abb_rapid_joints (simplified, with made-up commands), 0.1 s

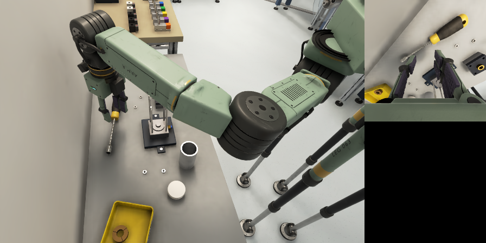R joints -54 101 85 85 80 96 -6, 782 111 91, 0 0 -100, -43 -91 0, 43. Torso joints 602. Base. Camera 575 513 584, 1 -63 -78, -99 -11 8
MoveAbsJ [-54.4,101.0,84.8,84.8,79.6,96.3,-6.3], v10, fine, tool0;
g_MoveTo 42.7;
Set_torso [601.8];
Set_base [0.0,0.0,0.0];

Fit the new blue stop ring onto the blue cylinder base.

MoveAbsJ [-47.0,100.8,85.6,81.7,79.8,95.6,-6.5], v400, fine, tool0;
Set_base [-0.1,0.0,0.0];
